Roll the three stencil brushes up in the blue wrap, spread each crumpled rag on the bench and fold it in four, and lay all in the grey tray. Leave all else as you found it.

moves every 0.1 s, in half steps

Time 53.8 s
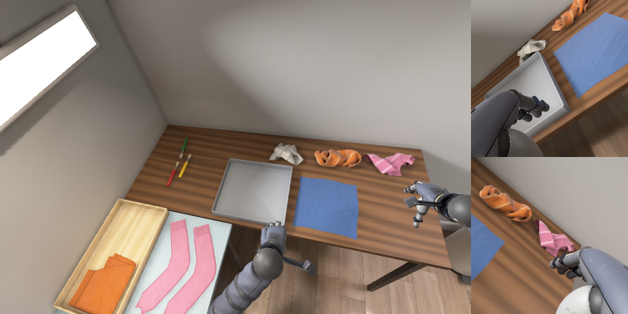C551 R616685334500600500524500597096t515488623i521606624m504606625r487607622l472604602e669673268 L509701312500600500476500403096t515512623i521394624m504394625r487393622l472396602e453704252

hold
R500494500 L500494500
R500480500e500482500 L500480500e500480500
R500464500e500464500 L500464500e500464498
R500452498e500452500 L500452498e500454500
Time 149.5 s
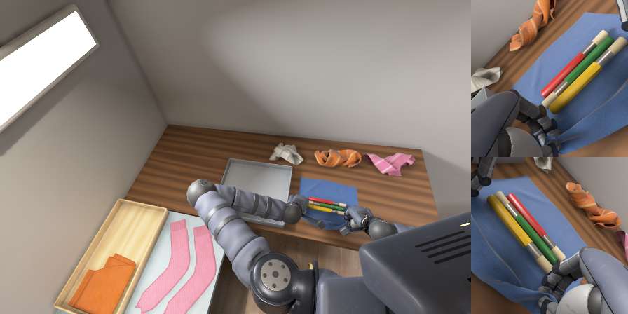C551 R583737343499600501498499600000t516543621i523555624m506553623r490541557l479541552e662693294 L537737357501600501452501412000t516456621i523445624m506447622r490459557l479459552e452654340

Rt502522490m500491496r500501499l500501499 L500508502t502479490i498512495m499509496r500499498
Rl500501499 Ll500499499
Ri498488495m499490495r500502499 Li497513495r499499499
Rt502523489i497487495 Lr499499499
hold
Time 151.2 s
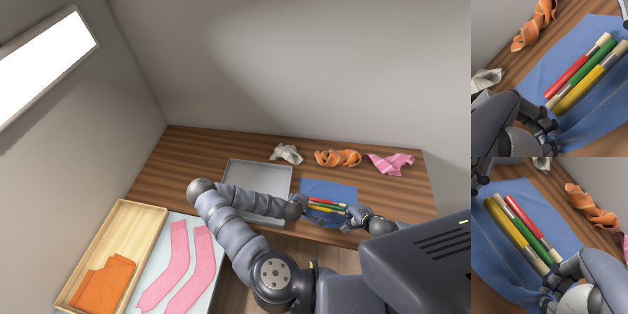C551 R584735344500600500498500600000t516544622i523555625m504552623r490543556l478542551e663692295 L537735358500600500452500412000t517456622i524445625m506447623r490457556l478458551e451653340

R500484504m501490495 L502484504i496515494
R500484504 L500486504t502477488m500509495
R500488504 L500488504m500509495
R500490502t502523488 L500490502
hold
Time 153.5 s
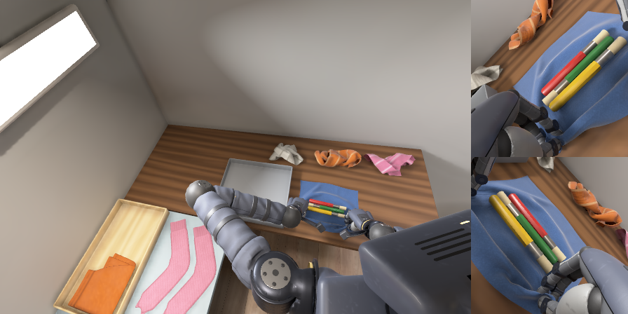C551 R583737340500600500498500600000t517544622i524555625m506551623r490543556l478542551e662694293 L536737354500600501452501412000t517455622i525445626m504451622r490457556l478458551e451654339

R500502498t501521490i497487495m499491495r500500501l500500501 Lt501479490i495515494m501506497r500500501
R500502496t500510496i498493497m499497498r500499502 L498502498t500491496i497508497m501501500r500501504l500500502
R500502496t498496501i499500500m500504501r500498505l500499504 L498502496t498504501i498500499m501493502r500502508l501503505
R500502496t498490502i500504500m500508502r500498508l501498505 L498502496t498510502i499497499m501490503r500501505l501504506
R500504494t498488502i500505500m500509502r500499507 L496502496t497513502i499495499m502487503l501502506
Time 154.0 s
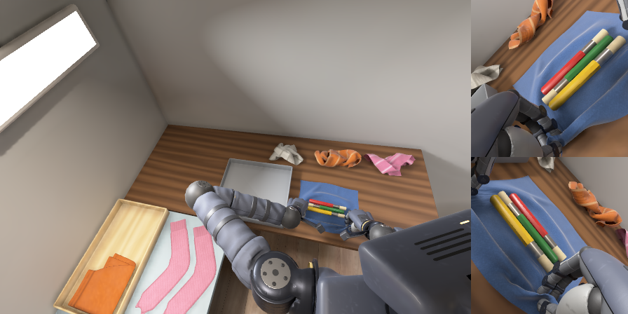C551 R583737339500600500497500600003t516539623i523557625m506557625r490540563l478540556e662694293 L536737353500600501452501412002t516460623i524443625m505444624r490459562l479462557e450654339

Rt499490502i500506501m500507501 L496502496t498512502i500495500r500500502
R502502494t499492501i500507501m500506501r500500502l500500502 L498502496t499510501i500495500
Rt500491501i500508501m500506501 L498502496t499510500i500496500m500497500r500500502
R500504496i500507500m500504500l500500502 L498502496t500509500r500500502
R500504496t500492500i500507500m500505500 L498502496t500509500i500497500m500497500
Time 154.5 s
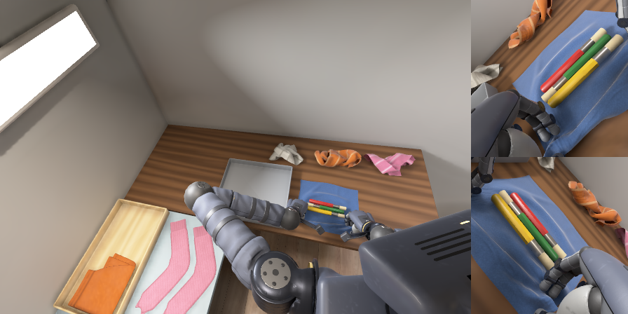C551 R583737338500600500498500600021t515529624i523566625m506565625r490540566l478540558e662695292 L535737352500600501452501412022t514473624i524436625m506436625r490459565l479461559e450655338

R500504494m500504500 L498502496
R500504494t500492500i501505500m500505500e504496502 L498502496t500506500i500496500m500496500r500501501
R500504494m500504500l501499501 L498502496
R500504496t500494500i501504500m500505500 L498502498t500505501i500496501m500496500
R500504496i500503500 L496502498t501504501m500497500
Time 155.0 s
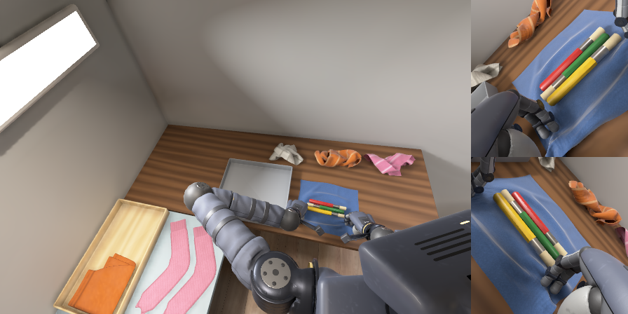C551 R583737337500600500498500600035t515521624i524572625m506571625r490540566l479539560e663694293 L535737351500600500452500412033t514479624i524432625m506431625r490460566l479461559e449655338

R500504494i500504500 L496502496t501505501i500496500m500495500
R502504494t500499500i500501500 Lt501503500m500497500
R502504494t500502500i500499500m500499500 L498502496t500504500i500495500m500497500
Rm500499500 L498502496i500497500
R500504496t500500501m500500501 L498502496t500503500i500499500
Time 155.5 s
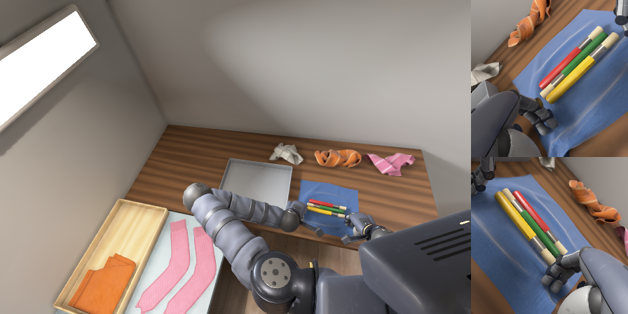C551 R583737336500600500498500600035t515522624i524573625m506572625r490540566l479539560e663694292 L534737350500600500452500412041t515482624i524426625m506427625r490460566l479461559e448655337

R500504496t500498501i500500501
Rm500501500 Lt501500500
Rm500501500 Lt501494500i500502500m500503500r500500499l500500499
Rt500497500i500501500 Lt501489499i500505499m500505499r500500497l500500497
Lt501487498l501500497
Lt500491499i500504500m500504499r500500497
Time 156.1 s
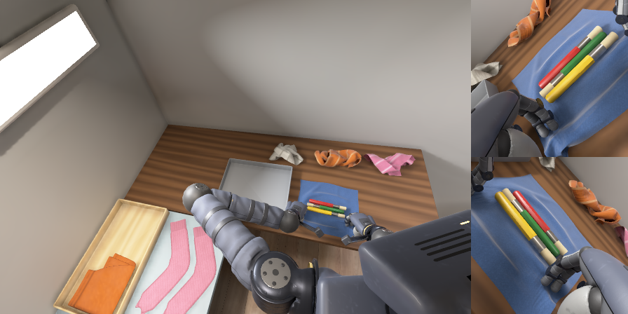C551 R583737335500600500498500600037t515521624i524573626m506573625r490540566l479539560e663694292 L534737350500600500452500412028t516474623i524431625m506431624r490460564l479461557e448655337

L500502502t500498500r500500497l501499498
Lm500501500l500500498
Lt500502501i500501500r500499498l500499498
R500502498 L498498500t499503501m500500501l500499500
R500496498 L498494500r500499500l500500501
